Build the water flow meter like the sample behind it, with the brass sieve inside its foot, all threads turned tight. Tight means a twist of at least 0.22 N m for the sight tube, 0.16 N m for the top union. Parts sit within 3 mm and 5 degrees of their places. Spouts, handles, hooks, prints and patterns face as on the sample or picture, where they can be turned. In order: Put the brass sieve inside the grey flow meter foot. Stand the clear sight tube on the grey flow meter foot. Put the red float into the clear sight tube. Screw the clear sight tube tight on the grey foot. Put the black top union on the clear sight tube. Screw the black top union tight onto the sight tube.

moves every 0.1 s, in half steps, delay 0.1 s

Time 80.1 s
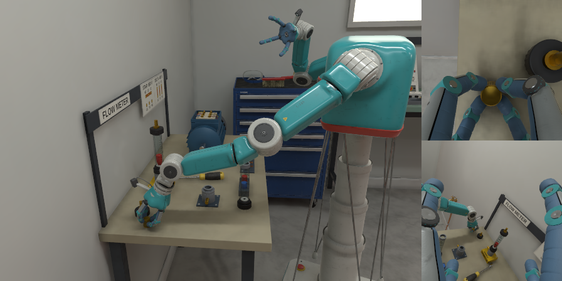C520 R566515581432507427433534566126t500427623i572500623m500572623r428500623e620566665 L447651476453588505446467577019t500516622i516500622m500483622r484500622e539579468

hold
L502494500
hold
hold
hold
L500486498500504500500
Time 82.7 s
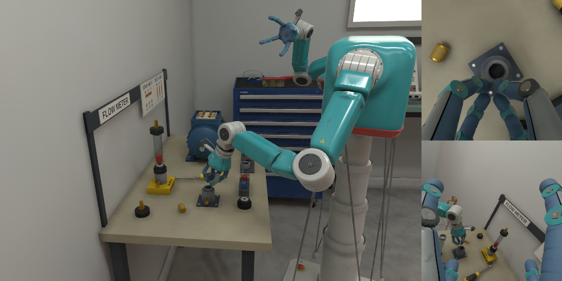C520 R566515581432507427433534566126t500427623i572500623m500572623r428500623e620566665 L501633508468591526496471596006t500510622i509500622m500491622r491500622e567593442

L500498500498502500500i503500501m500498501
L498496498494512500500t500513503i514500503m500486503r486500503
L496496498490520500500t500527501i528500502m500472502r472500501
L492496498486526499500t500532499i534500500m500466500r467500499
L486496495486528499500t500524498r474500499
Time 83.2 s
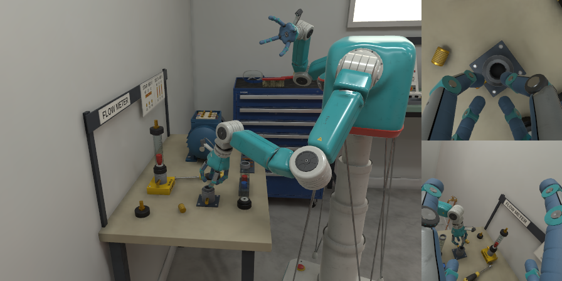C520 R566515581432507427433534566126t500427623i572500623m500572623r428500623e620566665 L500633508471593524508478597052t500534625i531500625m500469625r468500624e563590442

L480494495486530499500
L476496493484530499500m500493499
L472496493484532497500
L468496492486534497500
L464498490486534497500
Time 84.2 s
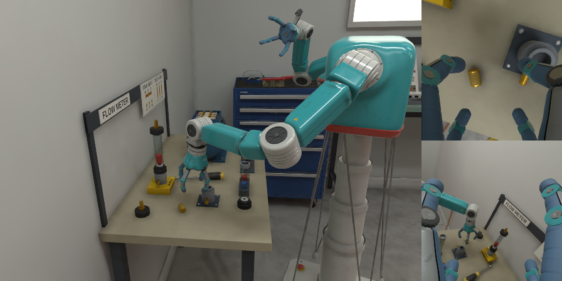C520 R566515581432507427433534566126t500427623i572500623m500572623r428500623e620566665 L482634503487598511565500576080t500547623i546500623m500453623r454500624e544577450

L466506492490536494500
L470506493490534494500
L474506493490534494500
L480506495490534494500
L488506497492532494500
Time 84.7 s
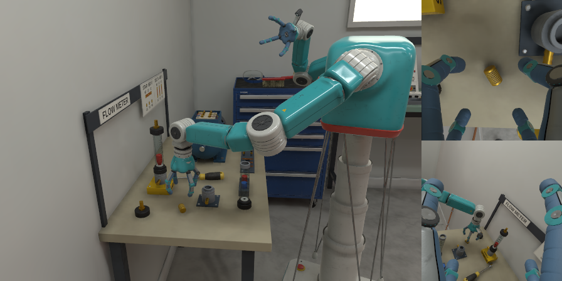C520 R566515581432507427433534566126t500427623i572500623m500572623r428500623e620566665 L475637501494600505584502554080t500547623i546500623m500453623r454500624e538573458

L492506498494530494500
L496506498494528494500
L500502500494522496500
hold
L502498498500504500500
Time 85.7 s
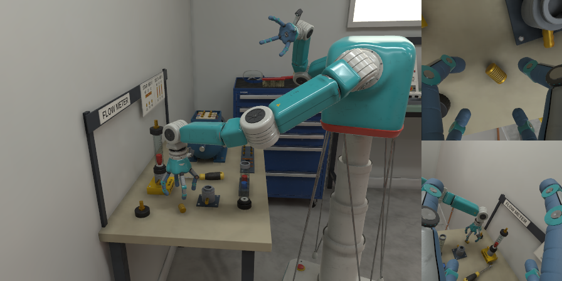C520 R566515581432507427433534566126t500427623i572500623m500572623r428500623e620566665 L473639501500600500595500531080t500547623i546500623m500453623r454500624e534570465

hold
Lt500501500i501500500r499500500
Lt500506501i508500500m500495501r489500500
Lt500513502i527500498m500486502r473500498
Lt500520501i536500494m500479501r463500492
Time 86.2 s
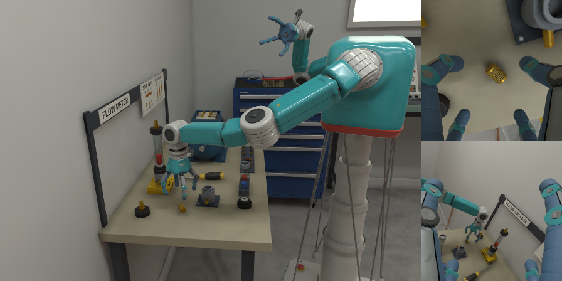C520 R566515581432507427433534566126t500427623i572500623m500572623r428500623e620566665 L473639501500600500595500531087t500550624i551500624m500450624r448500624e534570465

Lt500518500i538500487m500480499r468500489
Lt500511499i522500490m500487498r478500489
Lt500506498i511500492r488500492
Lt500503499i506500495r494500496
Li503500497r496500497
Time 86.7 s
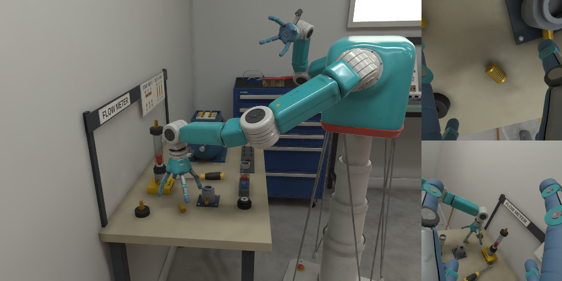C520 R566515581432507427433534566126t500427623i572500623m500572623r428500623e620566665 L473639501500600500595500531126t500572623i592500613m500428624r408500612e534570465

Lt500494500i505500496m500506500r496500497
Lt500488500m500512500
Lt500488500
Lt500491499m500510499r499500499
Lt500494499m500510499
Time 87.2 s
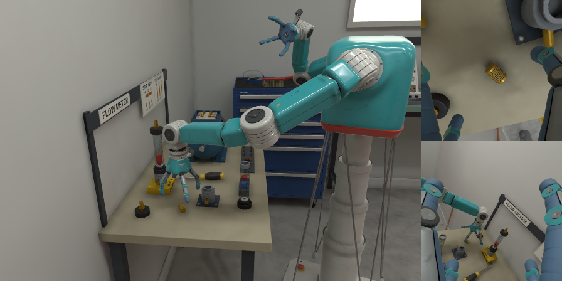C520 R566515581432507427433534566126t500427623i572500623m500572623r428500623e620566665 L473639501500600500595500531108t500561624i595500610m500439624r404500609e534570465

Lt500495500m500511500
Lt500495500m500512500
Lt500494500m500512500
Lt500492500m500512500
Lt500492500m500512500
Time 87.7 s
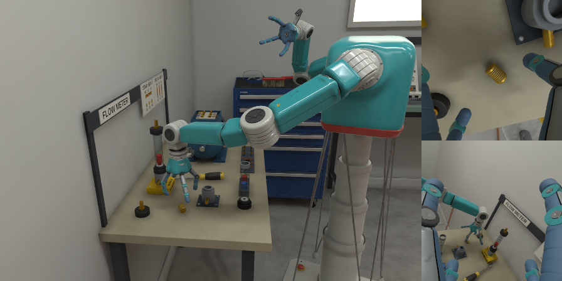C520 R566515581432507427433534566126t500427623i572500623m500572623r428500623e620566665 L473639501500600500595500531082t500551623i595500609m500456623r404500608e534570465

Lt500492500m500505500
Lt500493500m500505500
Lt500489500
Lt500498500m500506499r501500501
Lt500499500m500501500r499500500
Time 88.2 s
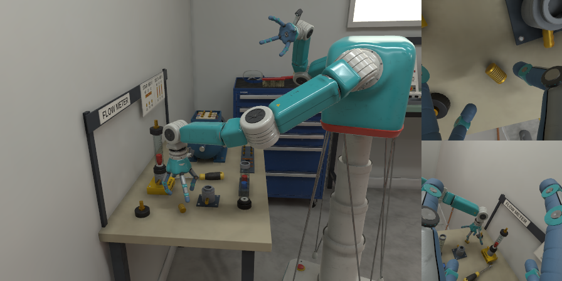C520 R566515581432507427433534566126t500427623i572500623m500572623r428500623e620566665 L473639501500600500595500531059t500538623i595500609m500466623r404500608e534570465

Lt500499500m500502500
L502500498t500494499i499500500m500506499r502500502
L502508498t500495500i501500499m500505500r501500500
L502516500t500489500m500505500
L500522500t500490500m500504500r499500499
L500526500t500495500m500504500
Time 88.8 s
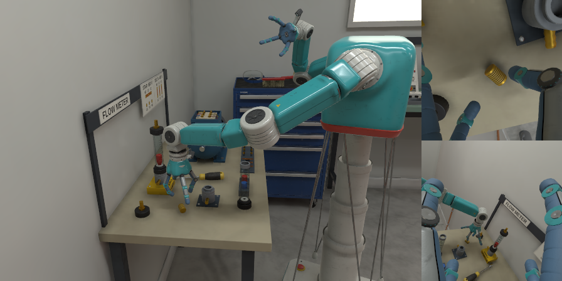C520 R566515581432507427433534566126t500427623i572500623m500572623r428500623e620566665 L473641501500600500595500531047t500532623i594500611m500471623r405500609e535571466

L500528500m500501500
L500526500t500496499i501500499m500507498r501500501
L500524500t500499500m500501500r500500501
L500522500t500497499m500505499r501500501
L502522500t500501501i502500498m500499501r499500500
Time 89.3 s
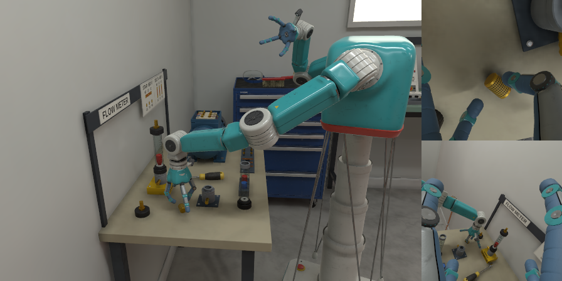C520 R566515581432507427433534566126t500427623i572500623m500572623r428500623e620566665 L473649501500600500595500531034t500524622i594500610m500477622r404500608e535573470

L502520500t500497499i501500499m500504499r501500501
L500516498t500500501i503500497m500498501r499500499
L500510500
hold
Lr499500499
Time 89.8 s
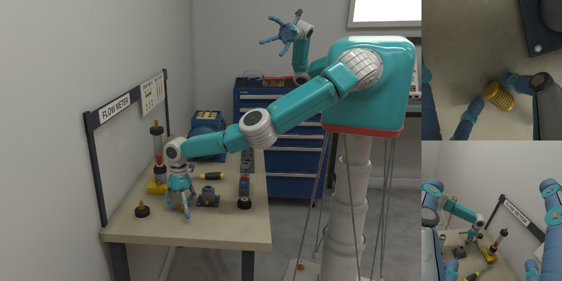C520 R566515581432507427433534566126t500427623i572500623m500572623r428500623e620566665 L473654501500600500595500531033t500524623i594500611m500477623r405500609e535574474

Lt500498500i502500498m500501500
Lt500497499m500503499
Lt500499500m500501500
Lt500498499m500502499
Lt500495498i502500498m500506498r500500499
Lt500499500i503500497m500501500r499500499
Lt500498499i503500498m500503499
Lt500502501i504500497m500498501r497500497
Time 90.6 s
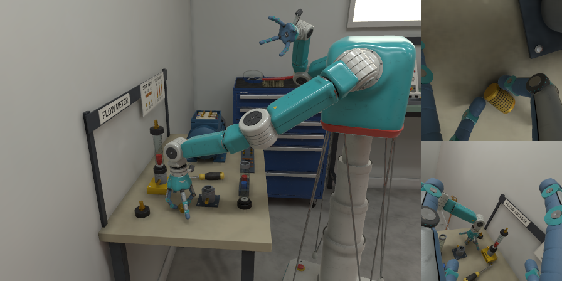C520 R566515581432507427433534566126t500427623i572500623m500572623r428500623e620566665 L473655501500600500595500531025t500519622i593500612m500481622r407500611e535574474

Lt500499500m500501500
Lt500497499i499500500m500506498r499500499
Lt500492497i496500503m500511496r502500502
Lt500502501i502500498m500498501r497500497
Lt500499500i504500497m500500501r497500497
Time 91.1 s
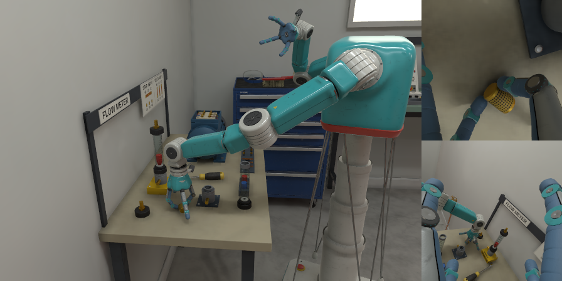C520 R566515581432507427433534566126t500427623i572500623m500572623r428500623e620566665 L473655501500600500595500531019t500517621i591500613m500485621r408500612e535574474

Lt500496499i502500498m500505498r499500499
Li497500502m500507497r503500502
Lt500497499i495500504m500505498r504500503
Lt500498500i495500504m500502500
Lt500499500i495500503m500501500r499500499
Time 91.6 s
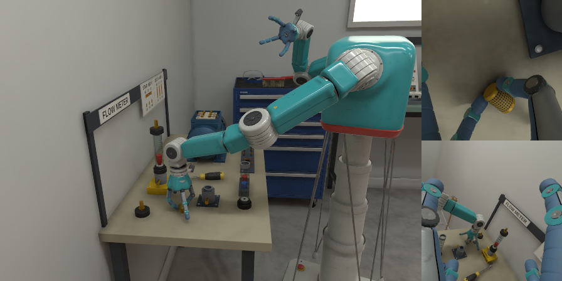C520 R566515581432507427433534566126t500427623i572500623m500572623r428500623e620566665 L473655501500600500595500531019t500516622i590500614m500484621r413500616e535574474

Lt500499500i499500501m500500501r496500497
Lt500501500r495500496
Li502500498m500499500r494500495
Lt500499500i504500497m500501499r494500495
L502494498t500499500i504500496m500501500r494500495
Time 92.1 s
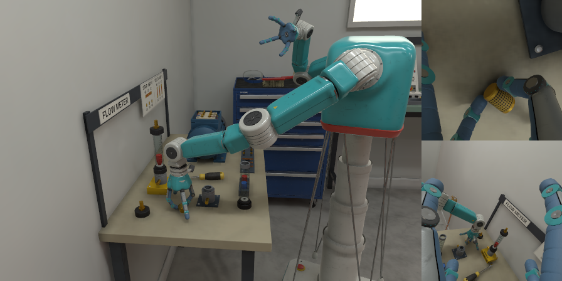C520 R566515581432507427433534566126t500427623i572500623m500572623r428500623e620566665 L473654501500600500595500531021t500518623i589500615m500483623r413500616e535574474

L502488496r494500495
L502486494i504500496
L502486494r495500496e504504490
L504488494
L504490496
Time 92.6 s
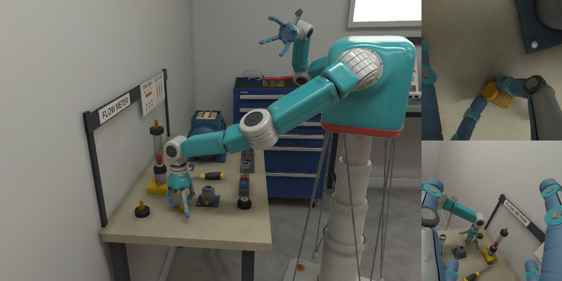C520 R566515581432507427433534566126t500427623i572500623m500572623r428500623e620566665 L473652500500600500595500531021t500517623i590500614m500483623r410500614e535574472

L502490492
L502490492r498500498
L504490492i505500496
L504490492
L504492492
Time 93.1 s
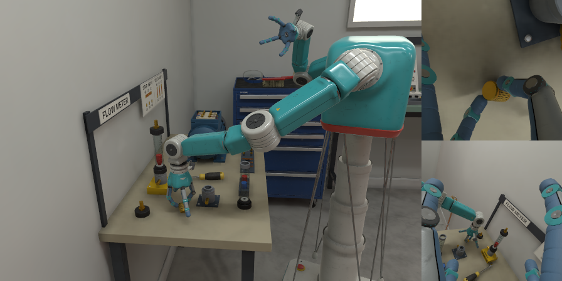C520 R566515581432507427433534566126t500427623i572500623m500572623r428500623e620566665 L473651498500600500595500531021t500517623i590500614m500483623r408500612e536574469

L504494490
L504494490
L504494490
L504494490
L504494492
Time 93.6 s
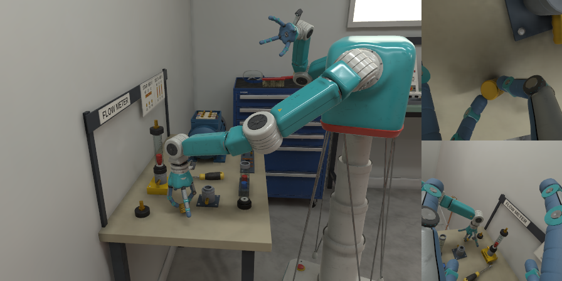C520 R566515581432507427433534566126t500427623i572500623m500572623r428500623e620566665 L474649496500600500595500531021t500517623i594500610m500483623r409500613e537574465

L504496490
L504496490
L504498490t500499500
L504498490
L504498490
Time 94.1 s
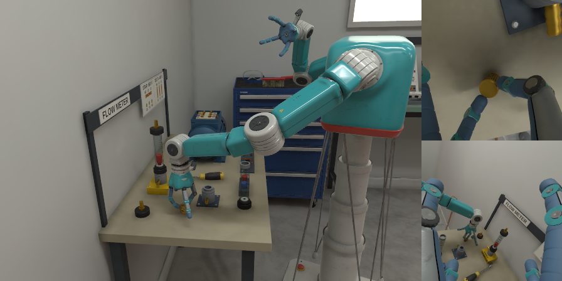C520 R566515581432507427433534566126t500427623i572500623m500572623r428500623e620566665 L475649493500600500595500531020t500517623i594500610m500484623r409500613e538574463

L502498492
L502500494
hold
hold
hold
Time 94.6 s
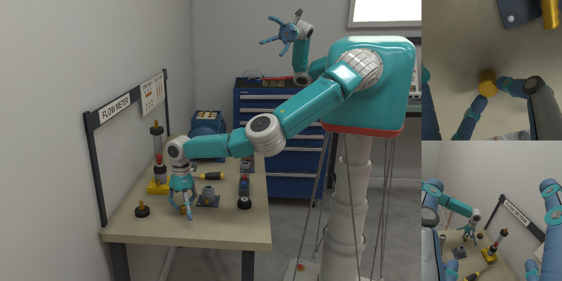C520 R566515581432507427433534566126t500427623i572500623m500572623r428500623e620566665 L476650492500600500595500531019t500516623i594500610m500484623r409500613e538575462

hold
hold
Li502500498r495500495
Lt500496500m500504500
hold
Lt500501500m500501500
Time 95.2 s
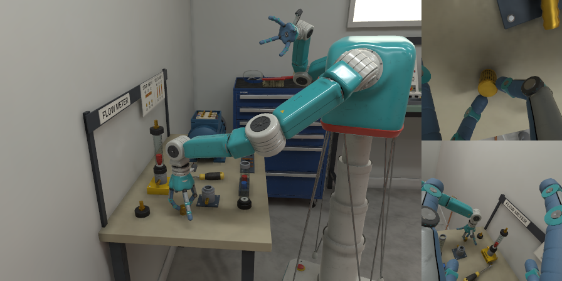C520 R566515581432507427433534566126t500427623i572500623m500572623r428500623e620566665 L476650492500600500595500531017t500515623i595500610m500484623r408500612e538575462

Lt500500499i501500499m500501499r497500497
Lr498500499
Lt500499500i501500500m500499500r499500500
Lt500501500m500498500
Lt500503500m500497500
Lt500504500i500500501m500496500
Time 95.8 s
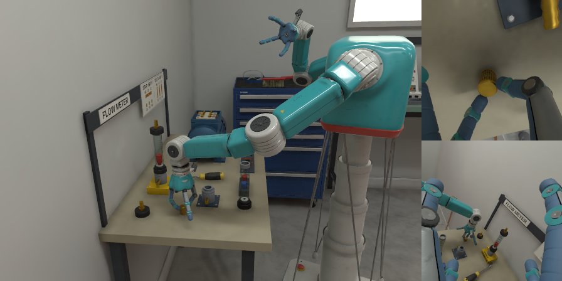C520 R566515581432507427433534566126t500427623i572500623m500572623r428500623e620566665 L476650492500600500595500531020t500516623i594500610m500483623r408500612e538575462

Lt500507500i501500500m500493500r498500498
Li501500499r496500497
hold
hold
Lt500502500i501500499m500498500r497500497
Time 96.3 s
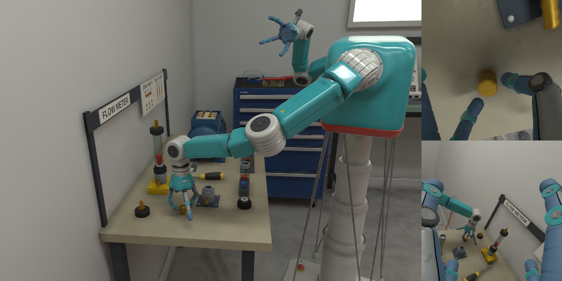C520 R566515581432507427433534566126t500427623i572500623m500572623r428500623e620566665 L476650492500600500595500531033t500523623i595500610m500477623r408500612e538575462

L502490500t500510500i501500499m500490500r497500497
L500482500t500518500m500482500r497500497
L500474500r498500498
L500466502
L500460504
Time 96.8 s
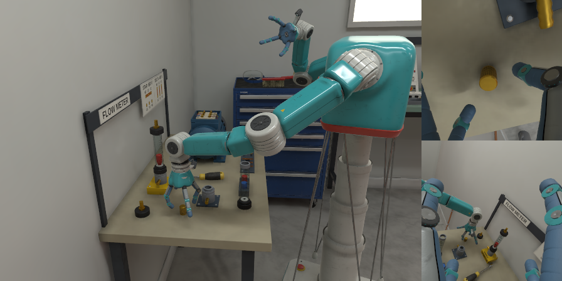C520 R566515581432507427433534566126t500427623i572500623m500572623r428500623e620566665 L475645492500600500595500531068t500541623i596500608m500460623r408500612e538573460

L500460504r498500498
L500466502r496500496
L500472502
L500482500
hold
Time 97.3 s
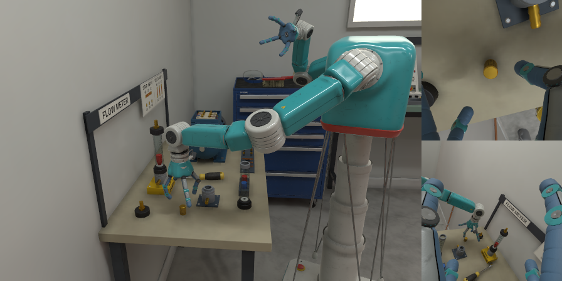C520 R566515581432507427433534566126t500427623i572500623m500572623r428500623e620566665 L475637493500600500595500531070t500542623i596500608m500458623r408500612e537570457

L502498500
L502498500
hold
Lt500503501i498500502m500498501r498500498
Lt500511503i492500507m500489503r504500503
Lt500521502i484500511m500478501r512500507
Lt500524499i480500512m500474499r516500509
Lt500517498i483500509m500480497r513500506
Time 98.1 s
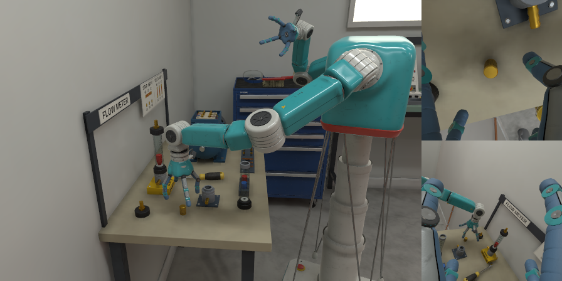C520 R566515581432507427433534566126t500427623i572500623m500572623r428500623e620566665 L475638493500600500595500531110t500562625i582500619m500439625r421500621e537570457

Lt500511498m500489498r507500502
Lt500506499r501500499
Lt500502500r498500498
Lt500499500i498500500m500502500r498500497
L502498500500496502500t500489500i490500500m500510500r506500497
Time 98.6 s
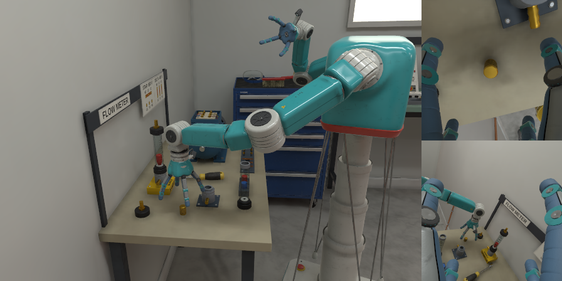C520 R566515581432507427433534566126t500427623i572500623m500572623r428500623e620566665 L475638493500600500595500531126t500573623i573500623m500427623r431500626e537570457

L502498498502490502500t500488500i488500500m500512500r509500497
L502498498502484504500t500490500i489500500m500511500
L502498498502480506500t500493500i489500500m500510500r508500499
L504498498504478506500t500494500i489500500m500511500r511500500
L506500498504476506500t500495500i489500500m500510500r512500500e515514487
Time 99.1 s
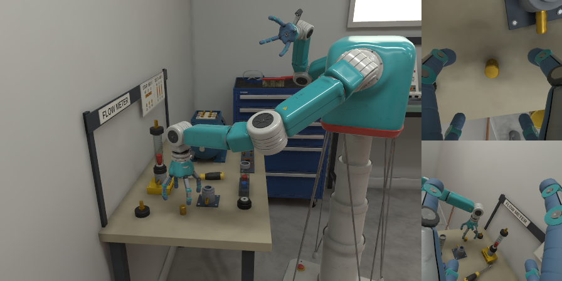C520 R566515581432507427433534566126t500427623i572500623m500572623r428500623e620566665 L475638493497600501590503543101t500558624i556500623m500444624r443500623e538571456

L506500498504472508500t500494500i489500500m500510500r511500500
L506502498506470508500t500493500i489500500m500511500r511500500
L506500498508470508500t500492500i488500500m500511500r512500500
L508500496508468508500t500492500i488500500m500512500r512500500
L508500496508466508500t500492500i488500500m500512500r512500500
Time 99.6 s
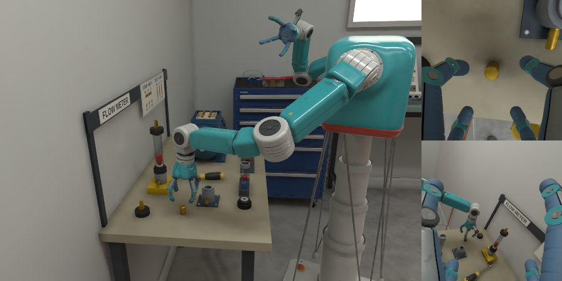C520 R566515581432507427433534566126t500427623i572500623m500572623r428500623e620566665 L476638493489599505575505566075t500547624i540500623m500460624r460500623e542574451

L508500496508466508500t500492499i488500499m500513499r512500499
L508500498510466506500t500488499i494500499m500506499r506500499
L508500498512464507500t500487500i495500500m500505500r505500500e521520487
L506500498512464509500i499500500m500501500r501500500e523522489
L506500498512464509500t500498499i492500498m500508498r508500498
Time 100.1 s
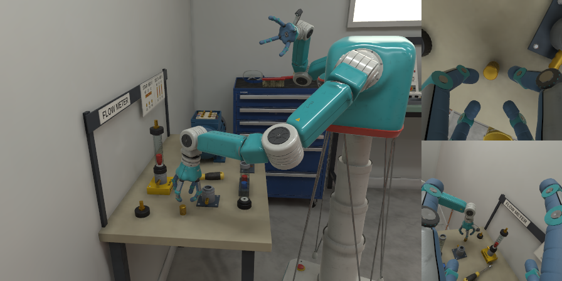C520 R566515581432507427433534566126t500427623i572500623m500572623r428500623e620566665 L478639492480598509549502587046t500531623i528500623m500472623r472500623e547577447

L506498498512464507500t500496500i499500500m500502500r502500500
L504500498514466507500t500495499i496500499m500505499r504500499
L502502500514466507500t500499500i502500501m500498501r498500501
L502504500514466505500t500499500
L502504500514468505500
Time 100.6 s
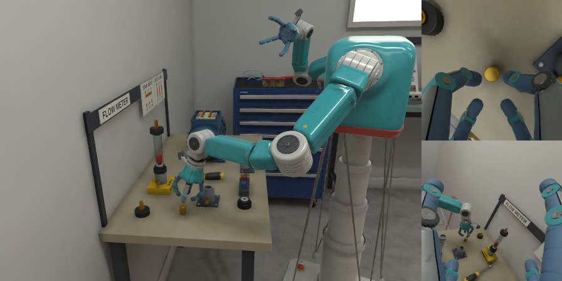C520 R566515581432507427433534566126t500427623i572500623m500572623r428500623e620566665 L479640492470595513516492598039t500527623i525500623m500475623r475500623e553583444

L502502500516468507500
L502504500516470507500
L502504500514472505500e522524505
L500504500514474503500
L500504500514476503500
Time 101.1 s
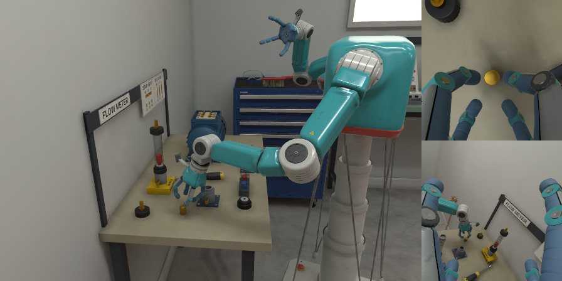C520 R566515581432507427433534566126t500427623i572500623m500572623r428500623e620566665 L479641492463592516491479597039t500526623i526500623m500474623r474500623e558587444

L502502498512478503500
L502500500512480503500
L502500500510482502500
L502500498508486502500
L502498500506490502500
